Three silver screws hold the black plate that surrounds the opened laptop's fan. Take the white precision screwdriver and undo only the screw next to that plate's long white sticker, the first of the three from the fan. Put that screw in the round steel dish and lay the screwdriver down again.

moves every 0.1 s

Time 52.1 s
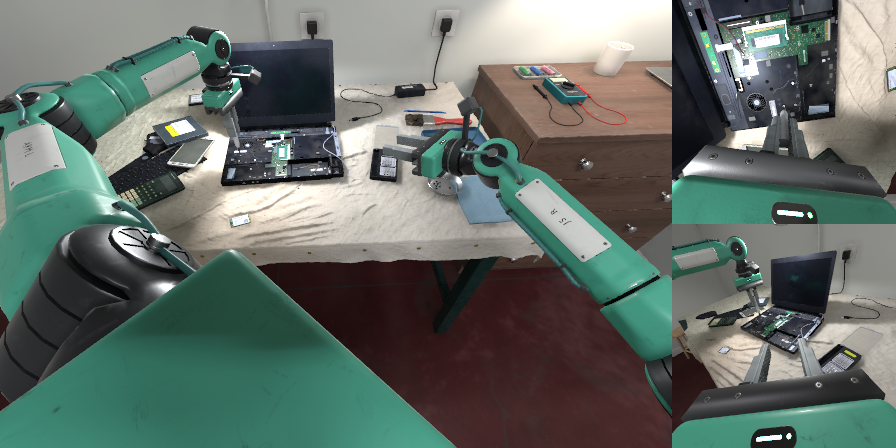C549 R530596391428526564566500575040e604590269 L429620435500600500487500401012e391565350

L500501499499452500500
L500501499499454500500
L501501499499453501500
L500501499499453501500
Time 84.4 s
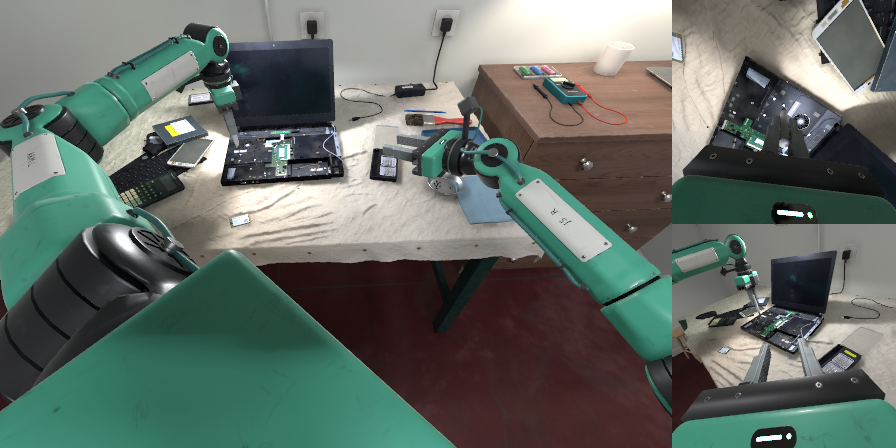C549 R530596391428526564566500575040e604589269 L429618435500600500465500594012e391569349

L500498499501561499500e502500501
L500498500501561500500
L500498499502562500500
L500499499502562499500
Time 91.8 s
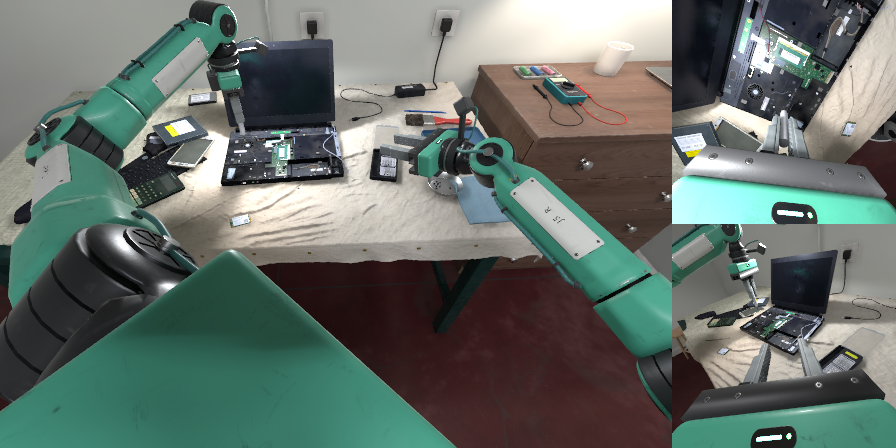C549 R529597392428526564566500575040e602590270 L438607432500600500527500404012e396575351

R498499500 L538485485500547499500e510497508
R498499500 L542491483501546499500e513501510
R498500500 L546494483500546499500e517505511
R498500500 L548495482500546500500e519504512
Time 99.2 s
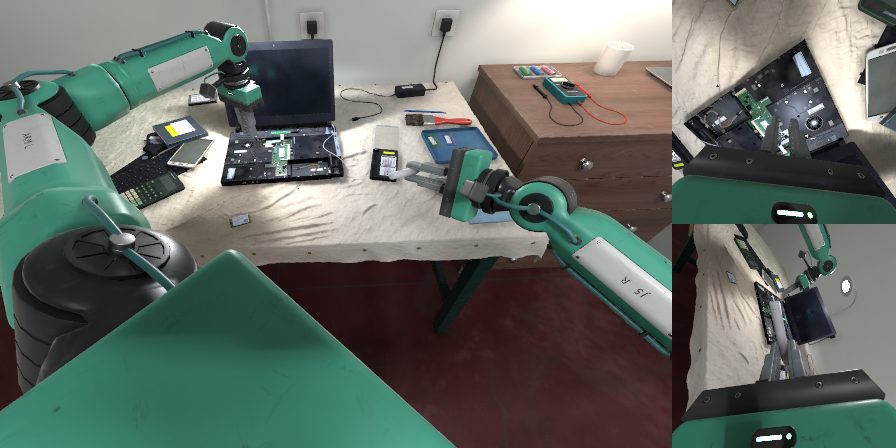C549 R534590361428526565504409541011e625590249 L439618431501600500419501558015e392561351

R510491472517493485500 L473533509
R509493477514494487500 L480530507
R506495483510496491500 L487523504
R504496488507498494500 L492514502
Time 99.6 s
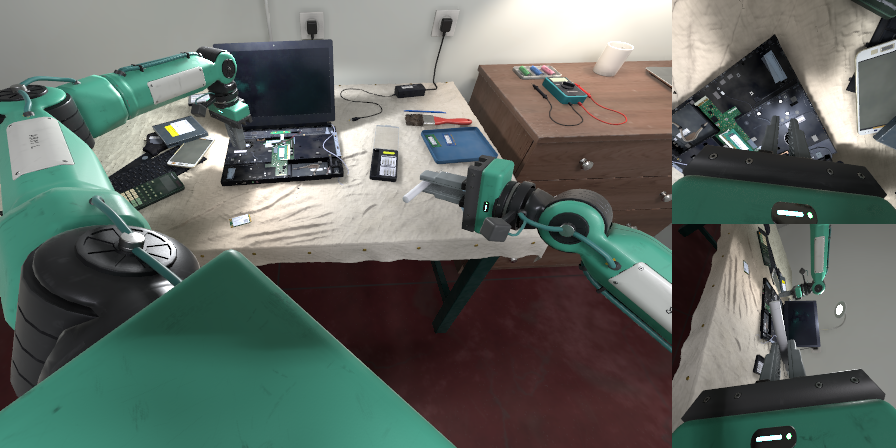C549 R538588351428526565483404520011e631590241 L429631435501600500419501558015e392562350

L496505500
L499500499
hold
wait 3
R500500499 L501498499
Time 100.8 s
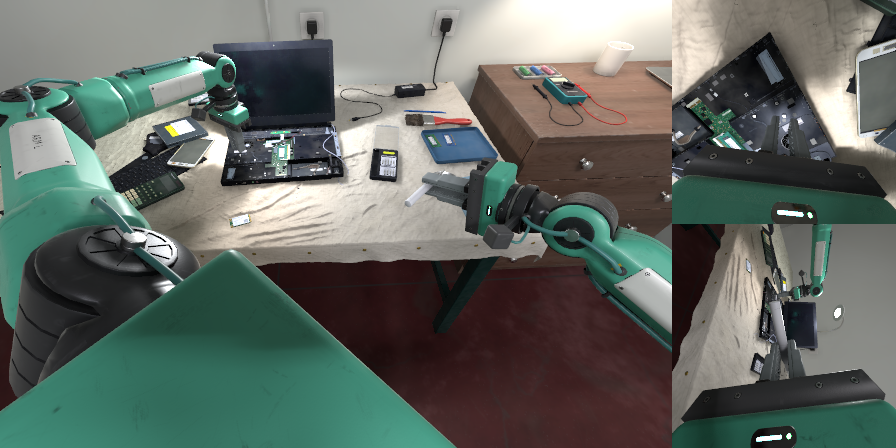C549 R539588350428526565481403517011e631590240 L429633435500600500419500558015e392563351

L500501498
L500503498
L500504498
L500504498500499501500
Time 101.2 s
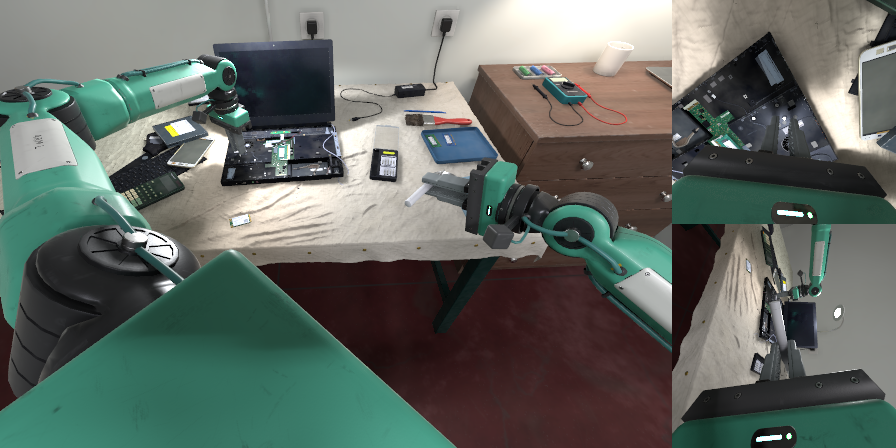C549 R539587350428526565481403517011e631590240 L429635435500600500418500558015e392563351

L500504498
L500504499
L499504499
L500504499
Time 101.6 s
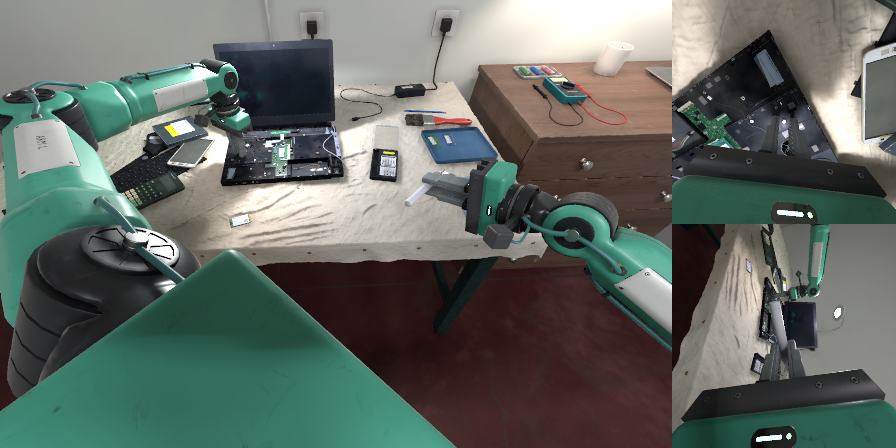C549 R539587350428526565481403517011e631590240 L429637435499600500418500557015e392563351

L500503499
L500502499
L500502498
L500502498
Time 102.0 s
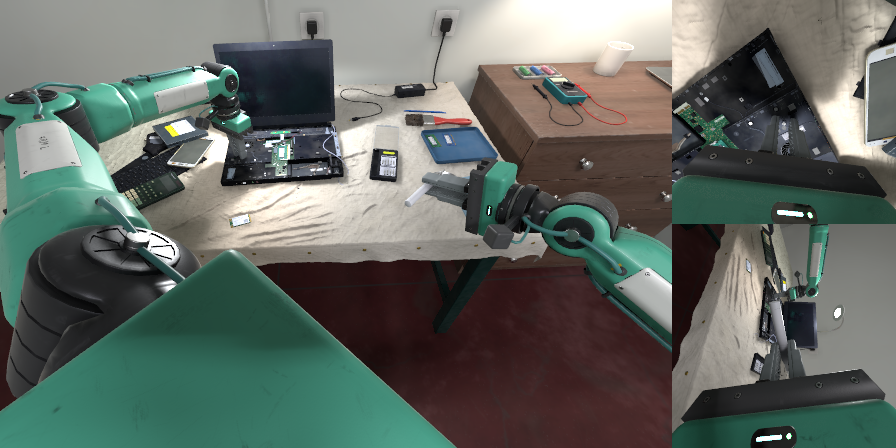C549 R539587350428526565481403517011e631590240 L429638435500600500418500557015e392564351

L500498499
hold
hold
L500499498
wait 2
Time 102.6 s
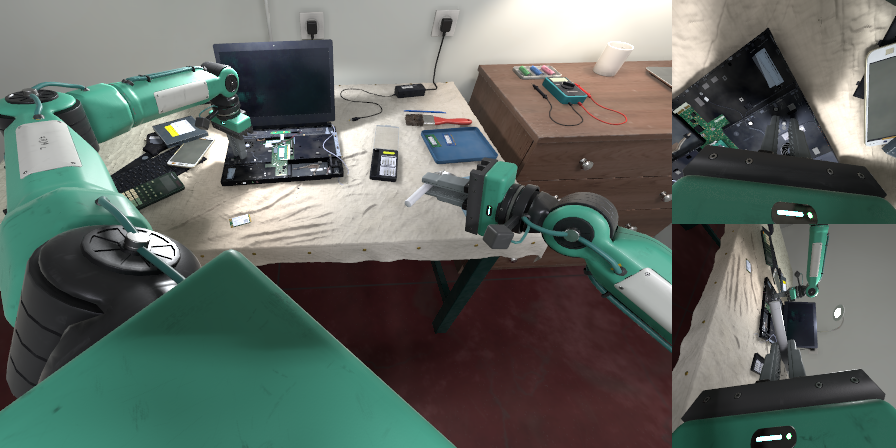C549 R539587350428526565481403517011e631590240 L429638435499600500418500557015e392564351

L500498498
hold
L500498499
L500498499501500500485
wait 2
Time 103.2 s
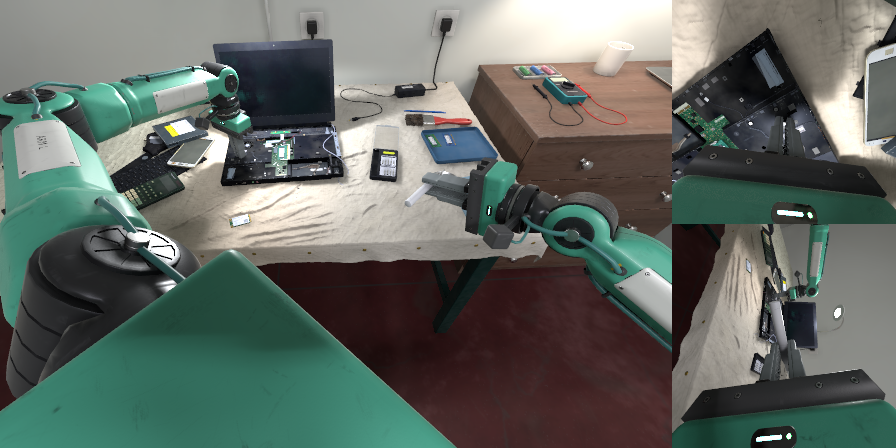C549 R539587350428526565481403517011e631590240 L429638435499600501418499557004e392564351

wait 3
L500497499
L500495499
L500493499
hold
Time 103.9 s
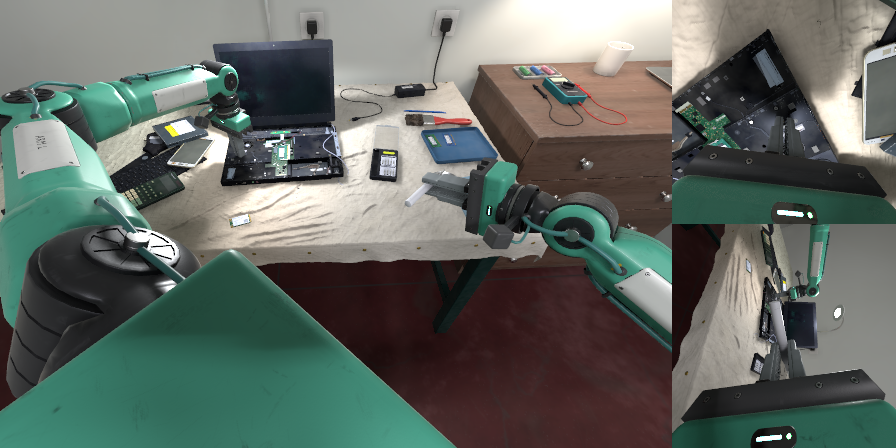C549 R539587350428526565481403517011e631590240 L429637435499600501418499557004e392563351

hold
hold
hold
L501496498
L503485498
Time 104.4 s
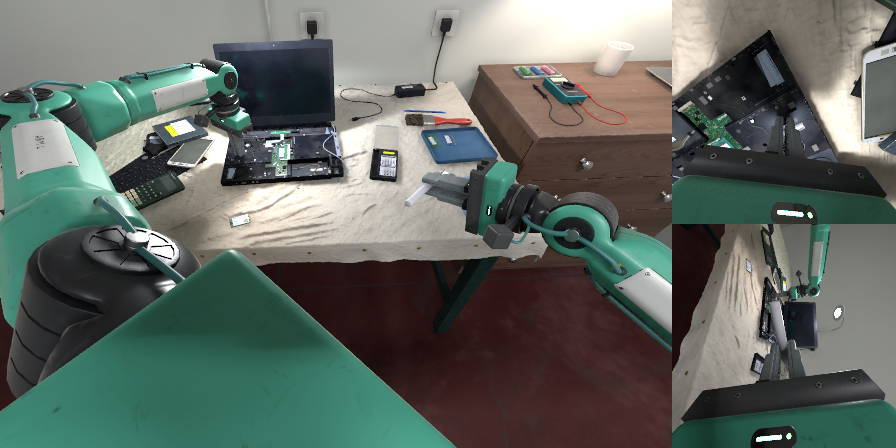C549 R539588350428526565481403517011e631590240 L429636434499600501418499557004e392563351

L507472497
L516462495
L526458493499501500500
L538467491499503500500
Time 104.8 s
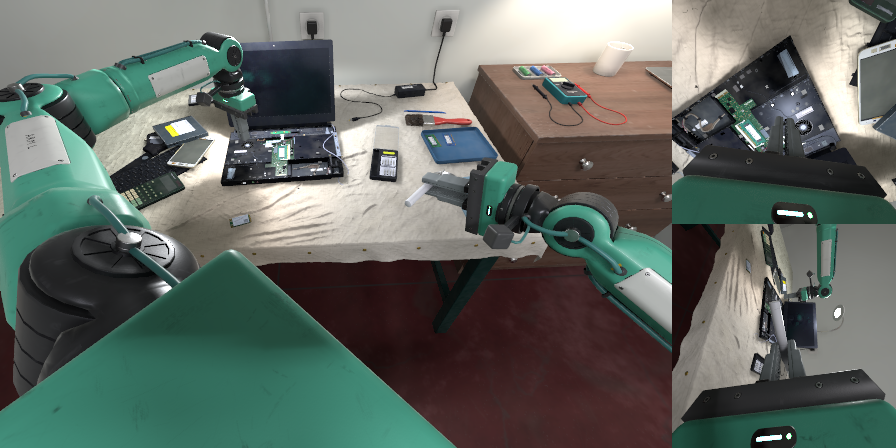C549 R539587350428526565481403517011e631590240 L437621433500600500419500558004e392562351

L547482490500505500500
L552493489500506500500
L554497488500506500500
L554499488500506500500
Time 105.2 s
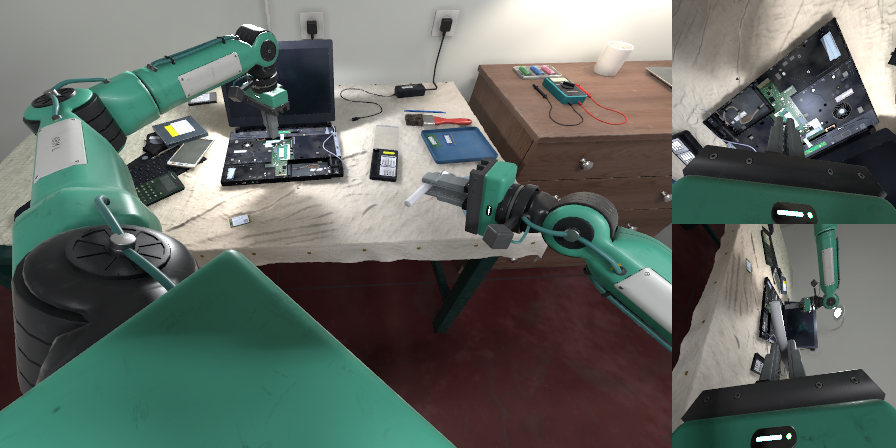C549 R538588350428526565481403517011e631590240 L459618429500600500424499565004e399566356

L553500488500506500500
L554500488500506499500e529510516
L554500488500506499500e532511516
L554499488500507500500e536513516
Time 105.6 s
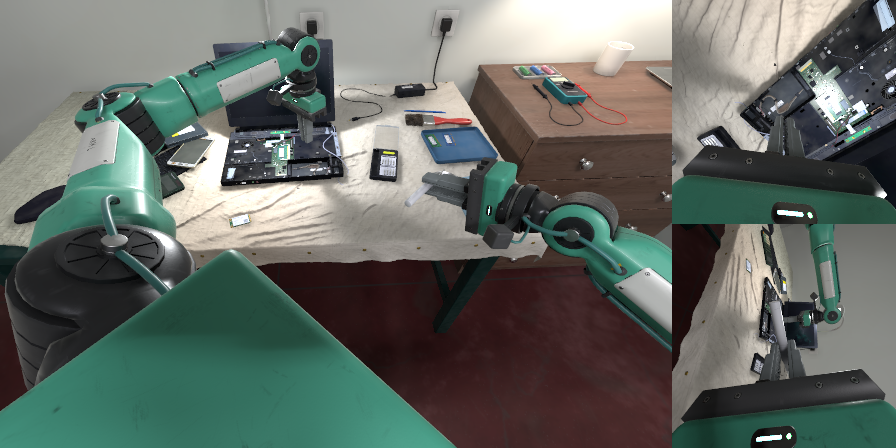C549 R538587350428526565481403517011e631590240 L482619425500600500430500571004e411571363

L553500488500506500500e537511515
L553500488500506500500
L553500489500506500500
L553500489501506500500
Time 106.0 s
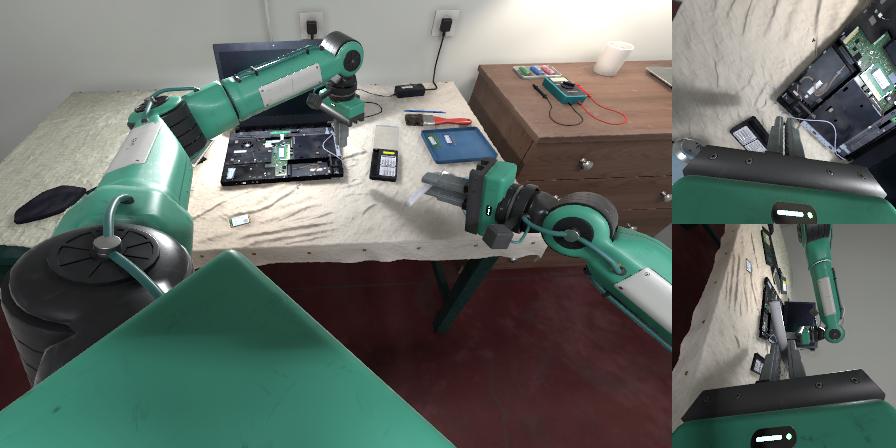C549 R538587350428526565481403517011e631590240 L505620420500600500436500577004e426575368

L554500488501506500500
L553499488500507499500
L554499488500507499500
L553499488501506500500
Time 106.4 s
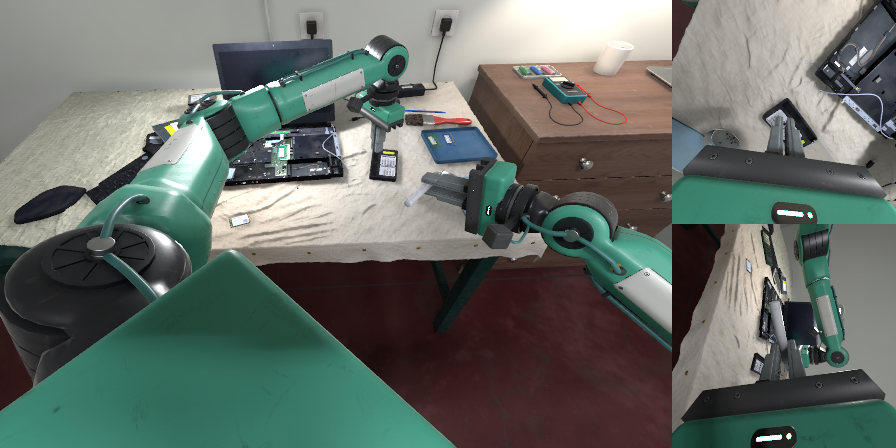C549 R538587350428526565481403517011e631590240 L528620416500600500444501583004e445578372

L553500488501506500500
L553501488500506500500
L552502489500506499500e550497499
L551509489
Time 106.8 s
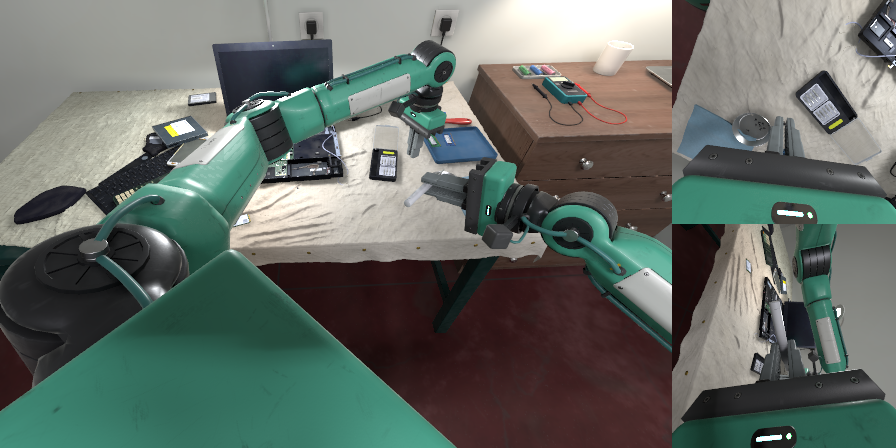C549 R538587350428526565481403517011e631590240 L550622412500600499451501587004e465579372

L549516489501503500500
L542523490
L535524491
L526520494
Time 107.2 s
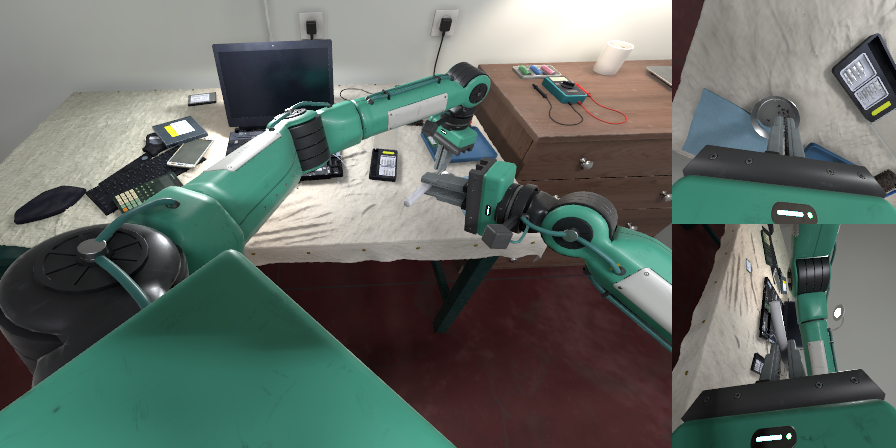C549 R538588350428526565481403517011e630589240 L567631408500600500453500588004e482581368

L518514495
L510507497
L503502498
hold
hold
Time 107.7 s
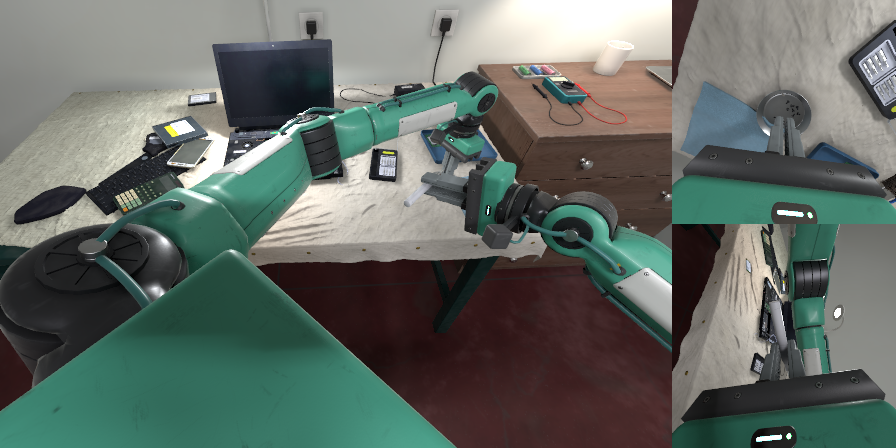C549 R538587350428526565481403517011e630589240 L571635408500600500453500588004e488582366

hold
hold
L499499499
hold
L499499499
L499499499
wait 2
L501502499
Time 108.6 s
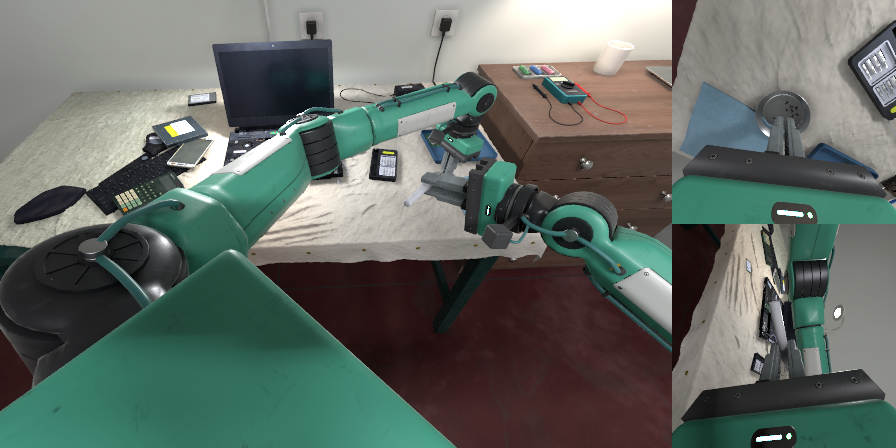C549 R538587350428526565481403517011e630590240 L571635408500600500453500588004e487582367

L502507499
L503511498
L503512498
L503510499
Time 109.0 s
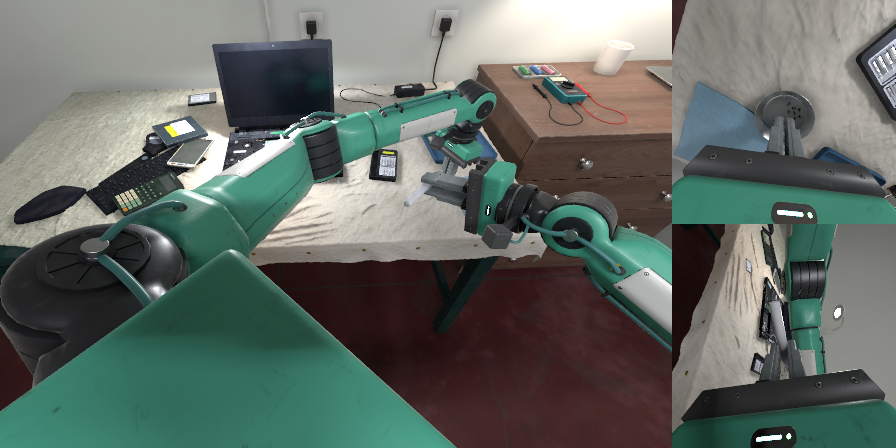C549 R538587350428526565481403517011e630590240 L572639408500600500453500588004e489584365

L502506499
L501503498
hold
hold
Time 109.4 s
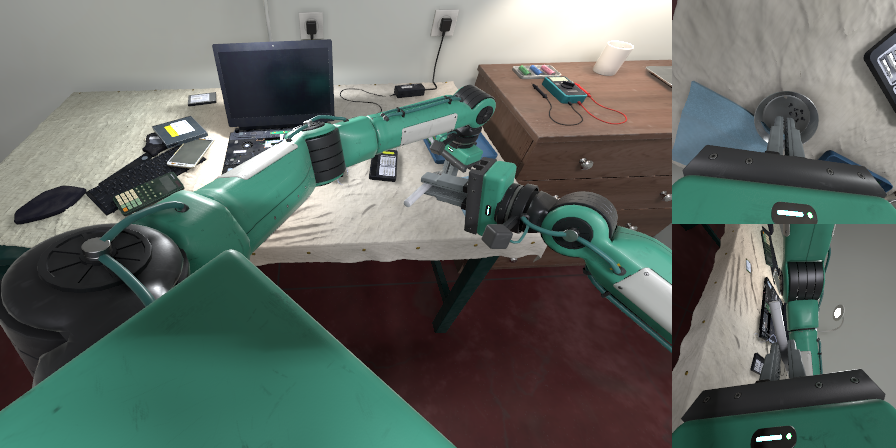C549 R538587350428526565481403517011e630590240 L572641408500600500453500588004e490585365

hold
L499499499
L499500499
L499502499
L499502499
L499502499
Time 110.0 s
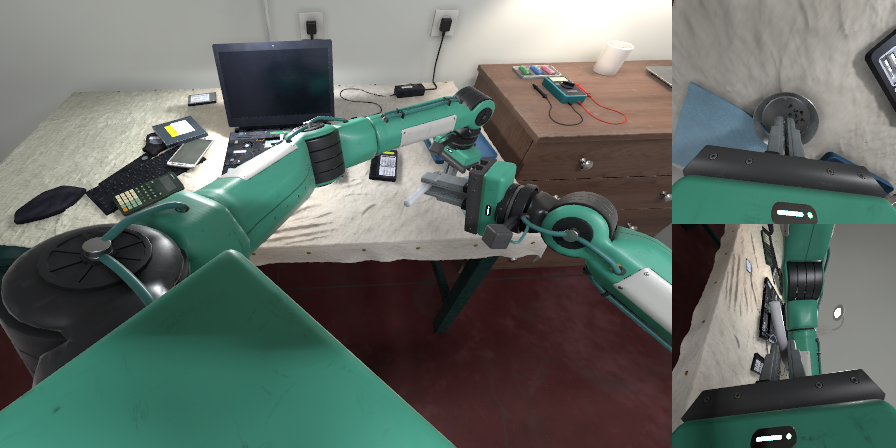C549 R538587350428526565481403517011e630590240 L572642408500600500453500588004e490585365

L500501499
L500501499
L500501499
hold
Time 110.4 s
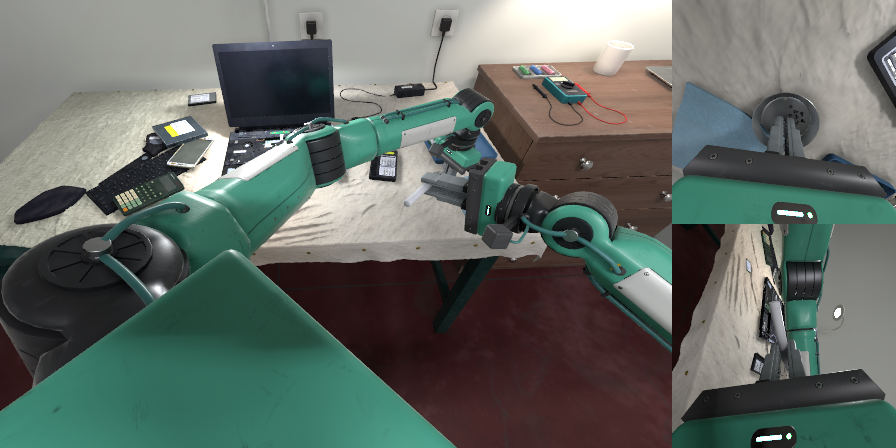C549 R538587350428526565481403517011e630590240 L572643408500600500453500588004e490586365

hold
hold
hold
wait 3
L499499499500500500510
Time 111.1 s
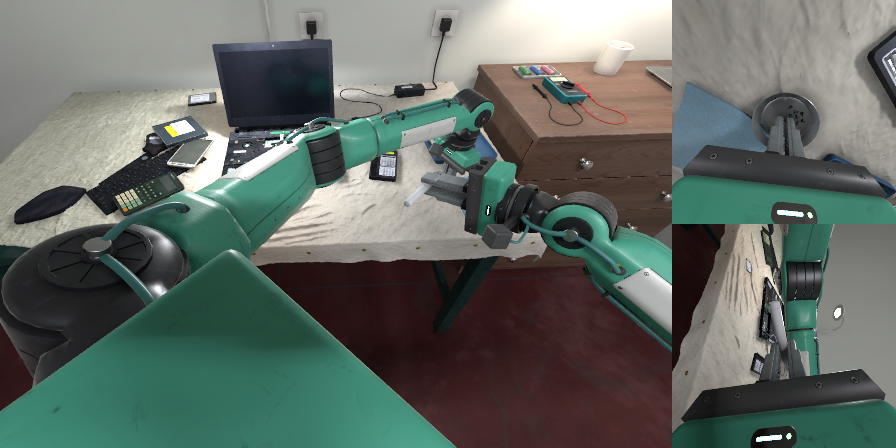C549 R538587350428526565481403517011e630590240 L572643408500600500453500588004e490586365

L499499499500500500509
hold
hold
hold
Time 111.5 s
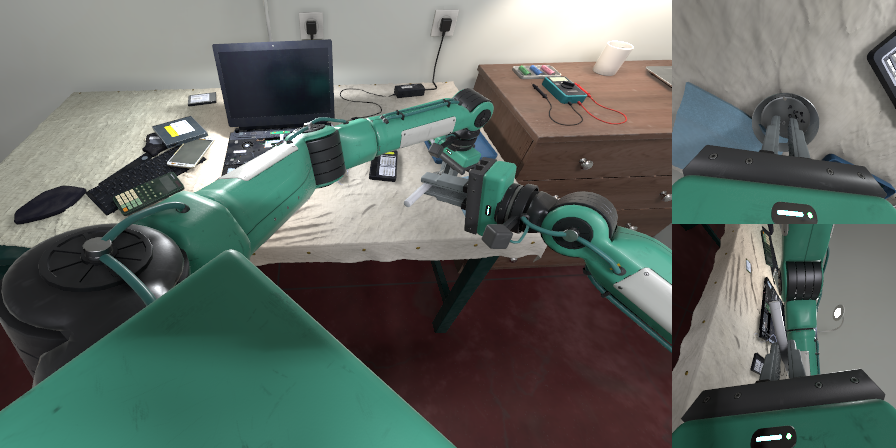C549 R538587350428526565481403517011e630590240 L572643408500600500453500588013e490586365

hold
L500499499
L500494499
L499482498
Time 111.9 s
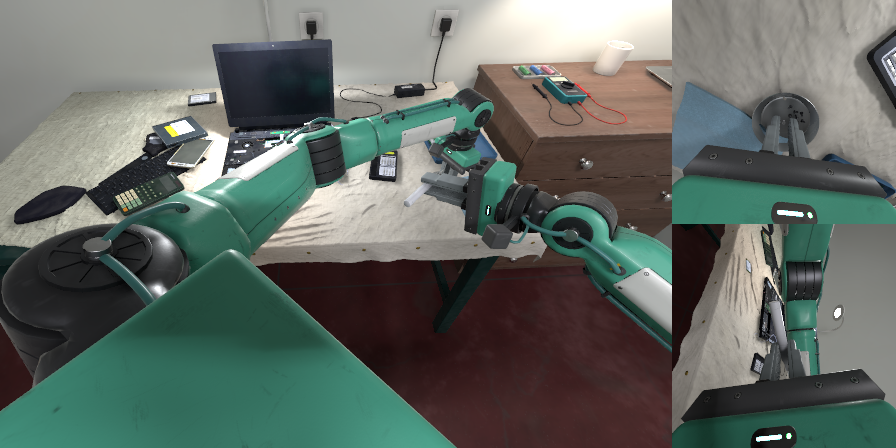C549 R538587350428526565481403517011e630590240 L572643408500600500453500588013e490585365

L497468498500499500504
L493457497499498499500
L490450496498497498505
L486449495498497498500
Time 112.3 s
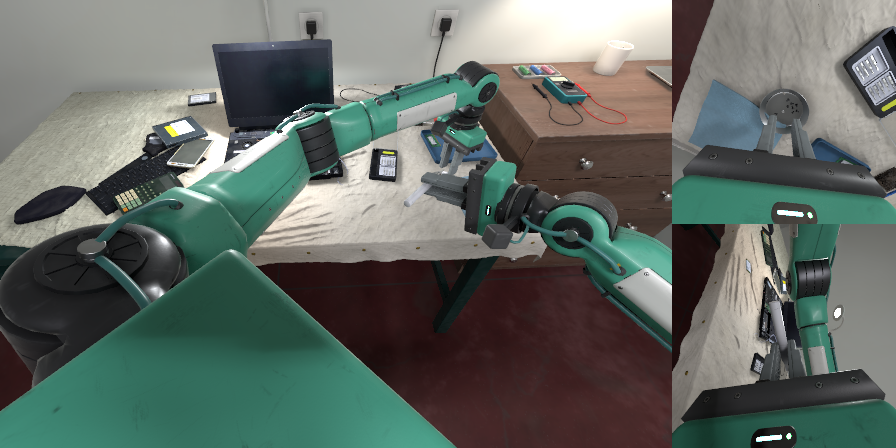C549 R538587350428526565481403517011e630590240 L570627407502600499451502587022e485580368

L484450495497496499505
L483451495497495498500e487482508
R498500502 L483450495497495498505e487481507
R494502512 L483450494497496498500e488478507
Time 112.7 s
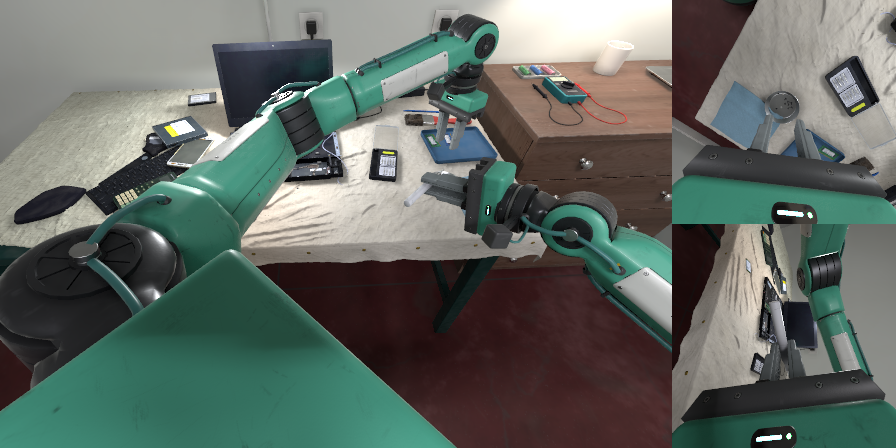C549 R538588351428526565481403517011e630590241 L563606406505600495445507583032e478573371

R490505523 L481451493496495498504e483470508
R487508532 L476457493496494498500e475469508
R485509538 L468464492496493497500e464474507
R484509540 L459477490494491496500e454487505
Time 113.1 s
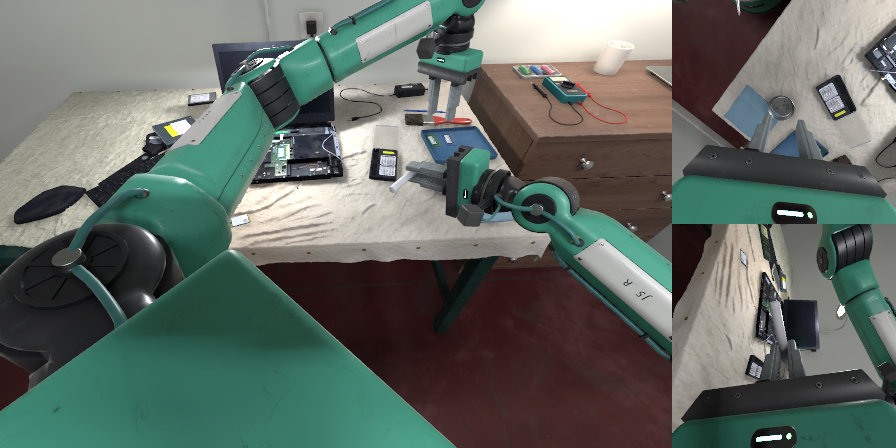C549 R533591364428526564481403517011e622592251 L553588403509599491439513578036e466561374

R484509540 L453487488493490496500e449498502
R484509540 L450493487494491496500
R485509539 L451497487495492496500
R485509539 L451504488496494497500
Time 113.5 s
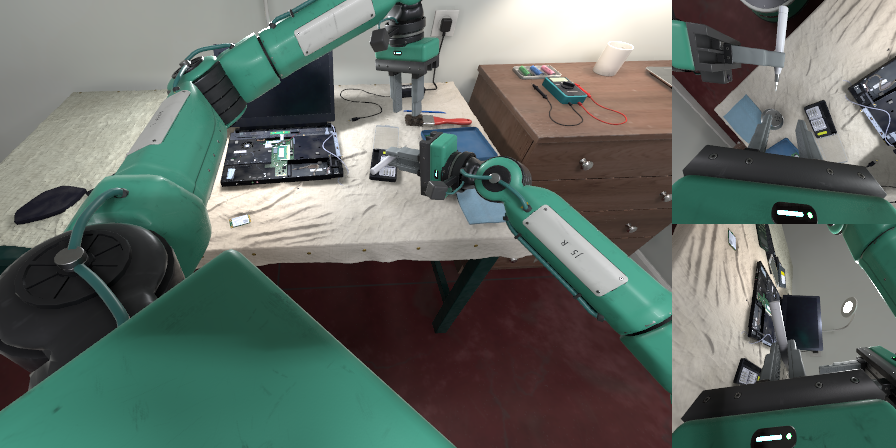C549 R526596381428526564481403517011e608595263 L534584398517597485430523568036e443562374

R485509539 L453510489497496499500
R487507536 L457514490498498500500
R489507530 L464515491
R492505522 L474512493
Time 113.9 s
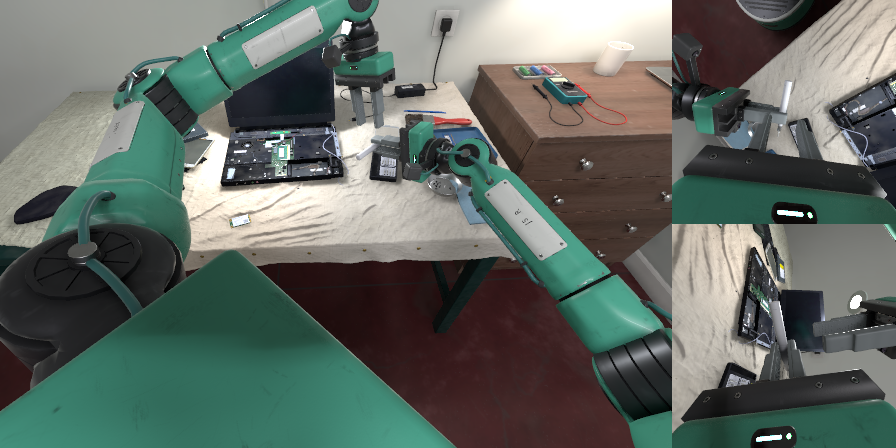C549 R521600396428526564481403517011e592595273 L516590394519597483428526564036e424565369

R495503514 L483508495
R498500506 L492503497
hold
hold
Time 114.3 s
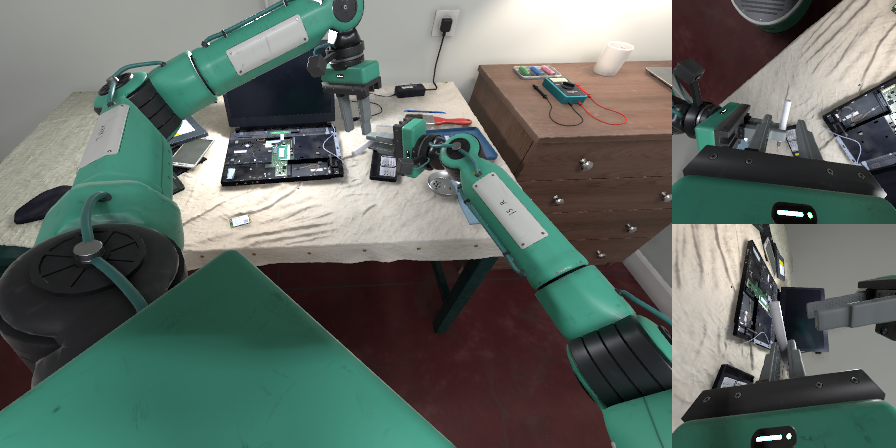C549 R519601401428526565481403517011e587595276 L511592393519597483428526564036e419565367

hold
hold
L501503498
L502508498
L502513497
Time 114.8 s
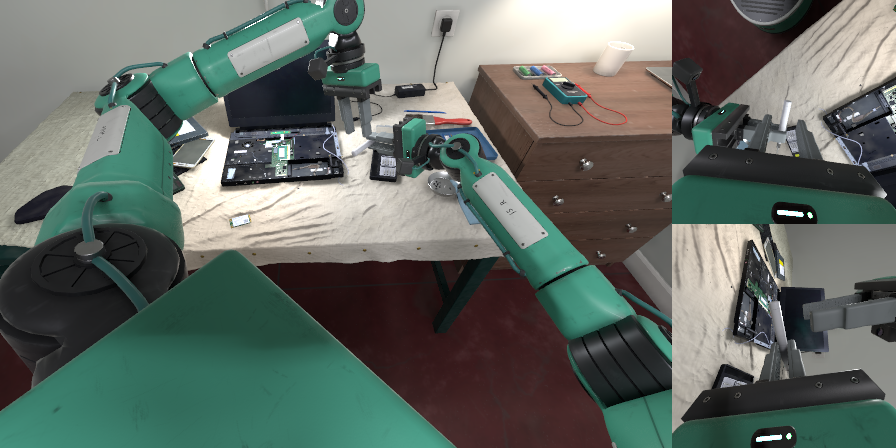C549 R519601401428526565481403517011e587594276 L511594393519597483428526564036e419566367

L503515497
L503516497500500499500
L503515496
L502512497
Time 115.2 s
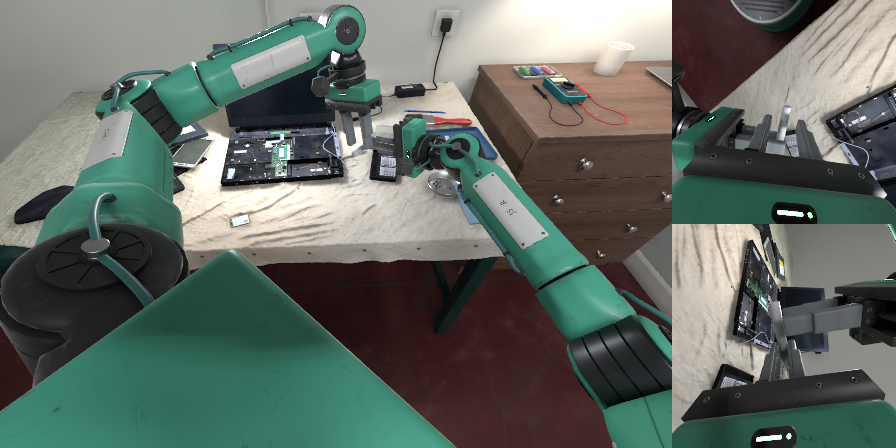C549 R519601401428526565481403517011e587594276 L513601392520596483428526564036e419568366

L502508498
L501503498
hold
hold
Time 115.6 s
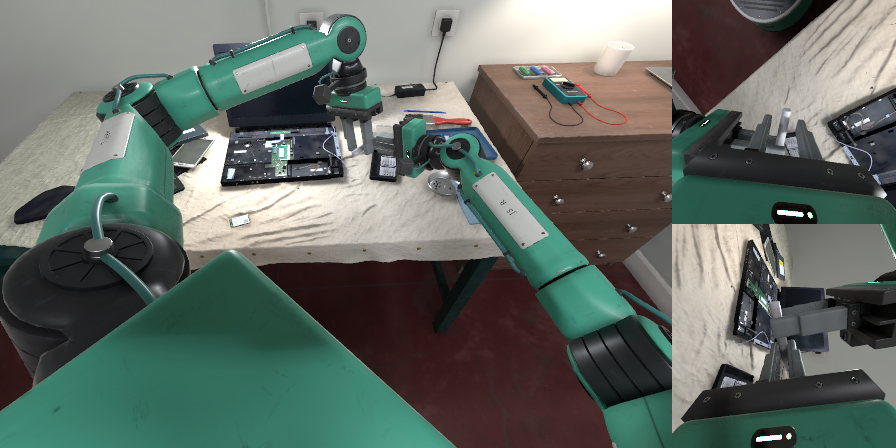C549 R519601401428526565481403517011e587594276 L513603392520597483428526564036e419569366

L500499499500500500464
hold
hold
hold
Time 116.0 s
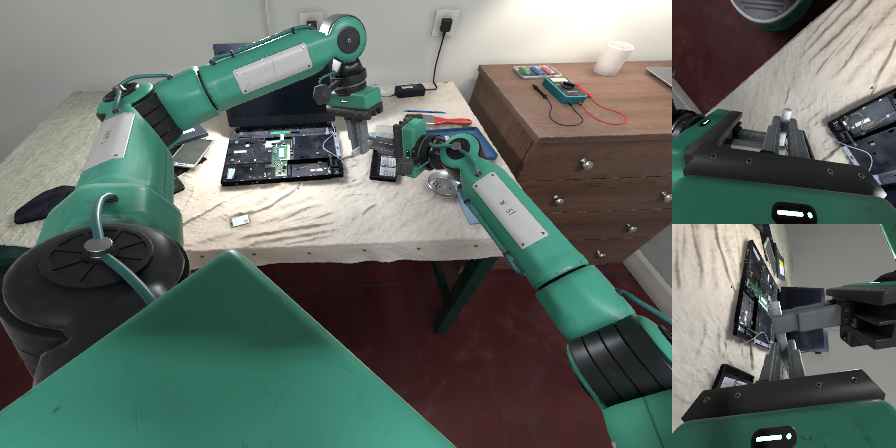C549 R519601401428526565481403518011e587594276 L513603392520596483428526565012e419569366

hold
hold
R500499498500500500529
hold
hold
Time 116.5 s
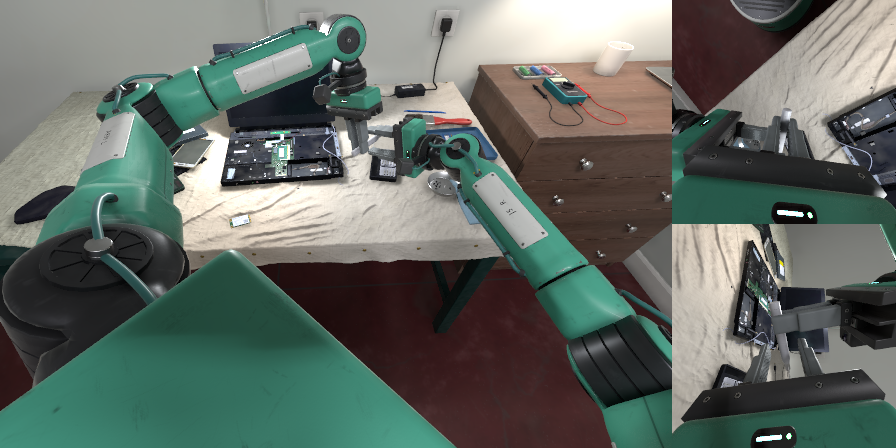C549 R519601401428526564481403518040e587594276 L513604392520596483428526564012e419569366

hold
R504497495
R511494489
R519491482500500500507 L499500498500496501500
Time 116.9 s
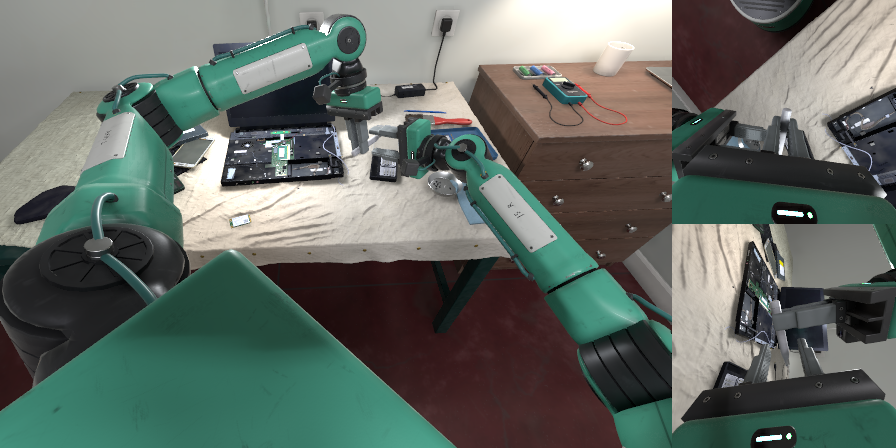C549 R522600398428526565481403518040e590595275 L513604392520596483428526564012e419569366

R526489476 L497504498500489502500
R529489473501500500519 L493510498500482504500e492498497
R529488472 L490514498500475505500e490497496
R529488472500499500514 L489516498500471506500
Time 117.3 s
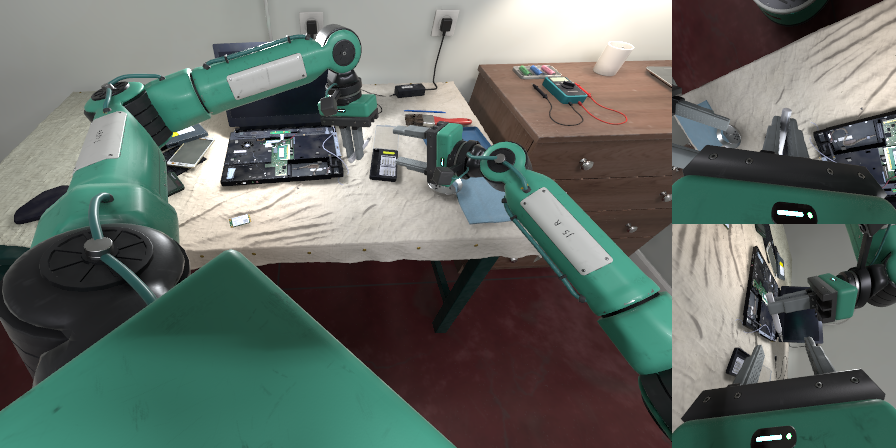C549 R534595387429526565481403517070e604595266 L510608392518598488411521539012e415568365

R530487472 L489517498500470506500
R526489476500500500505 L489517498500471506500
R519492482500500500500 L489517498500471506500
R510495489 L488516498500471506500
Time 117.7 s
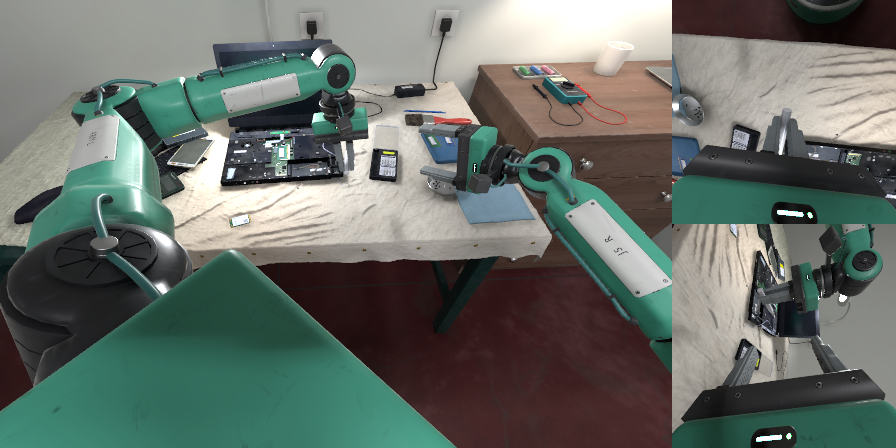C549 R544591379428526565481403517080e614595258 L505616392513599495401513498012e411568363

L488516497500470506500
R500499498 L488516497500470505500
L488516498500470506500
L488518497500471506500
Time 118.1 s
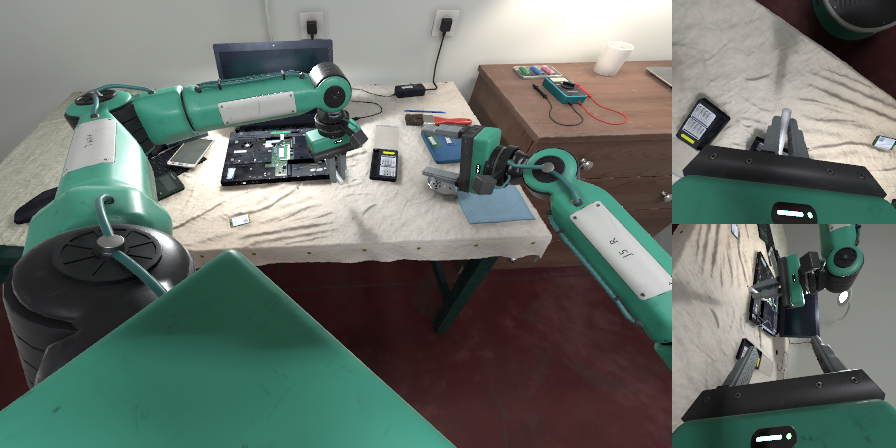C549 R544591378428526565481403517080e615595257 L500623391506600499411505456012e409569362

L489519497500471506500
L490525497500475505500
L494532498500483503500
L497533498500491502500e504507501
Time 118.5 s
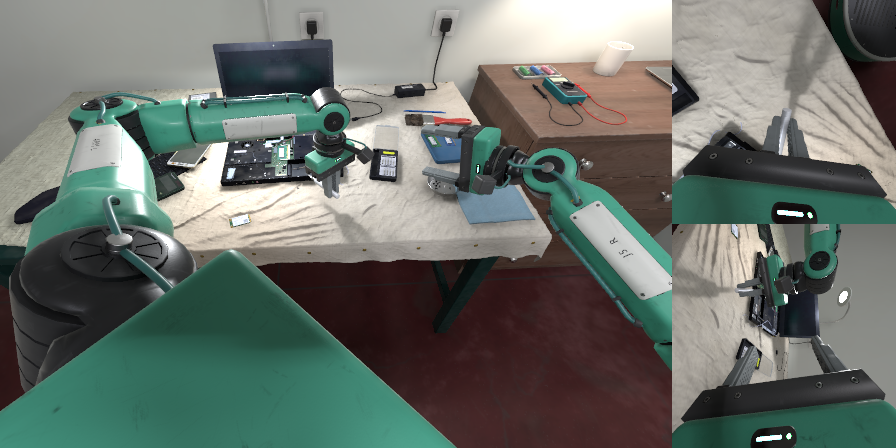C549 R544591378428526565481403517080e615595257 L496636390500600500428500430012e408572361

L499526499
L500516499
hold
hold
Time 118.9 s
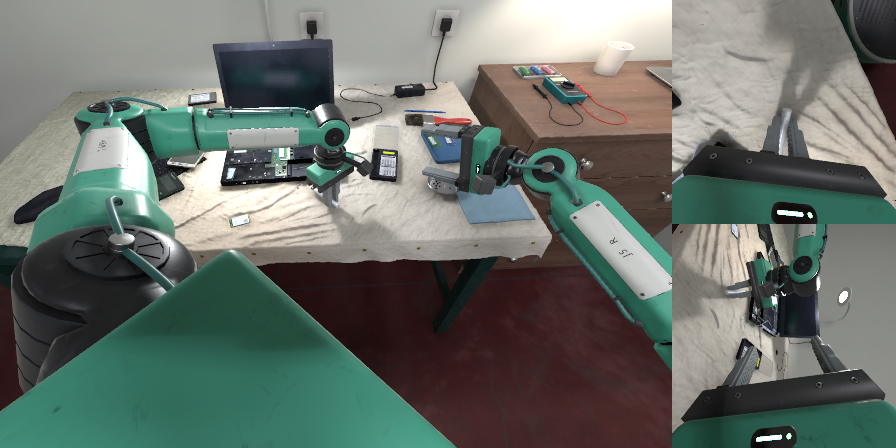C549 R544591378428526565481403517080e615595257 L496642390500600500429500429012e409573361

hold
hold
hold
L501498499
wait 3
L500500499
